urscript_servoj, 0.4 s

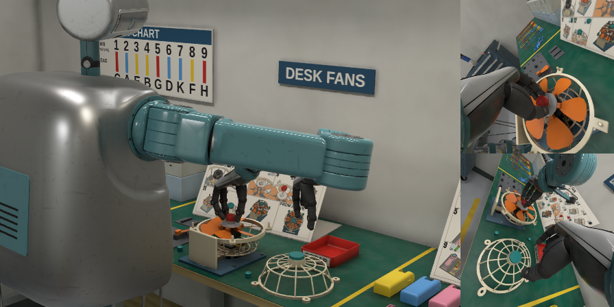R joints 83 65 -87 108 93 -48 -18, 471 -237 968, 0 0 -100, 54 84 0, 44, tips 15 6 124, 16 87 125, 6 44 74. L joints 81 -15 -92 46 64 -116 156, 488 10 914, 0 0 -100, 11 -99 0, 24, tips 15 -24 125, 24 -62 127, 7 -64 125. Torso joints 332. Base. Camera -754 -1112 1478, 72 65 -23, 67 -74 1
servoj([1.4520, 1.1383, -1.5181, 1.8915, 1.6268, -0.8330, -0.3224]) # right
rq_move(137) # right
set_thumb([0.015, 0.006, 0.124]) # right
set_index([0.016, 0.087, 0.125]) # right
set_middle([0.006, 0.044, 0.074]) # right
servoj([1.4147, -0.2639, -1.6049, 0.7998, 1.1174, -2.0206, 2.7283]) # left
rq_move(192) # left
set_thumb([0.015, -0.024, 0.125]) # left
set_index([0.024, -0.062, 0.127]) # left
set_middle([0.007, -0.064, 0.125]) # left
set_torso([0.332])
set_base([0.000, 0.000, 0.0000])

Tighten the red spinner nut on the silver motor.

servoj([1.4528, 1.1390, -1.5175, 1.8918, 1.6279, -0.8338, -0.3230]) # right
rq_move(136) # right
servoj([1.4780, -0.0882, -1.7361, 1.2603, 1.0218, -1.8841, 2.4518]) # left
rq_move(236) # left
set_thumb([0.015, -0.028, 0.124]) # left
set_index([0.023, -0.057, 0.125]) # left
set_middle([0.007, -0.059, 0.125]) # left
